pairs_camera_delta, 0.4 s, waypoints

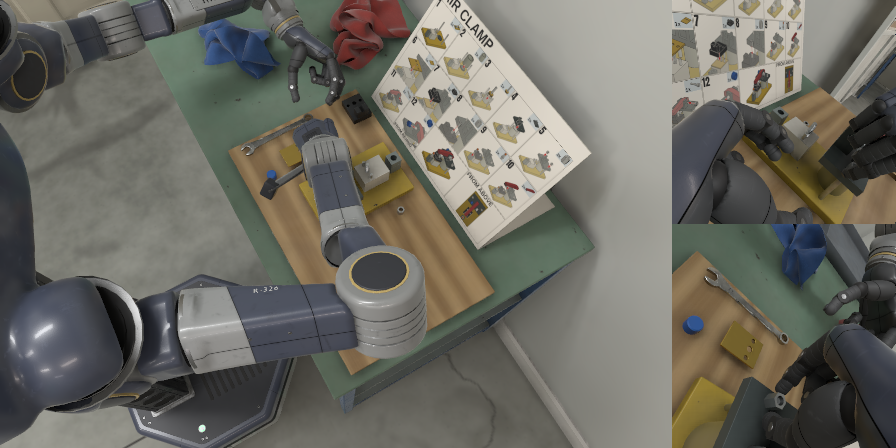R -31 -122 1052, 21 27 94, -43 -83 34, 8, tips 15 31 124, 15 64 126, 6 44 68, -10 41 61, -21 40 55. L -45 -251 1081, -7 99 10, -100 -7 5, 51, tips 15 -14 124, 23 -79 125, 7 -80 126, -10 -40 65, -21 -39 59. Base. Camera 1049, -2 -37 -93

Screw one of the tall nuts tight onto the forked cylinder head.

R: position x=-1 y=+1 z=-1 rotation rx=-0.4 ry=-6.2 rz=-15.0 grip=+1 thumb thumb_x=+0 thumb_y=+0 thumb_z=+0 index index_x=+0 index_y=-1 index_z=+0 middle middle_x=+0 middle_y=+0 middle_z=+3 ring ring_x=+0 ring_y=-1 ring_z=+4 little little_x=+0 little_y=+0 little_z=+2 | L: position x=+0 y=+0 z=+0 rotation rx=+0.4 ry=+0.1 rz=+0.1 grip=-1 thumb thumb_x=+0 thumb_y=+0 thumb_z=+0 ring ring_x=+0 ring_y=+0 ring_z=+0 little little_x=+0 little_y=+0 little_z=+0 | base forward=+0 left=+0 turn_left=+0.0
